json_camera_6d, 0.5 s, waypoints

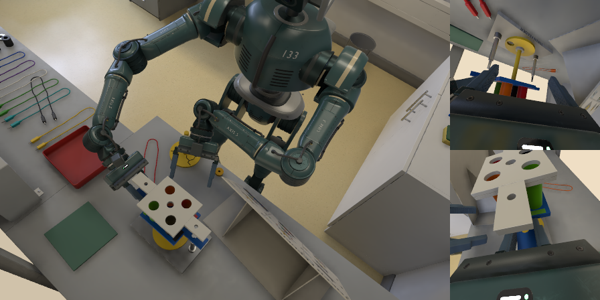R -212 130 819, 61 77 20, -61 61 -51, 32. L -102 85 877, -23 96 12, 97 23 3, 104. Base. Camera 941, 14 -53 -83
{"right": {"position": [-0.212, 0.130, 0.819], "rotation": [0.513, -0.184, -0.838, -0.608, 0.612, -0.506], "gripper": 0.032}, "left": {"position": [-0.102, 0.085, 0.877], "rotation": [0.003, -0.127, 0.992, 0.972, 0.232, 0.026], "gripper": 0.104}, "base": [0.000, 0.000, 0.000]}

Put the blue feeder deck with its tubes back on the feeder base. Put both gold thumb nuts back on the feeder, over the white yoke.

{"right": {"position": [-0.214, 0.137, 0.830], "rotation": [0.509, -0.190, -0.840, -0.608, 0.612, -0.506], "gripper": 0.000}, "left": {"position": [-0.102, 0.085, 0.877], "rotation": [0.003, -0.126, 0.992, 0.972, 0.233, 0.026], "gripper": 0.104}, "base": [0.000, 0.000, 0.000]}
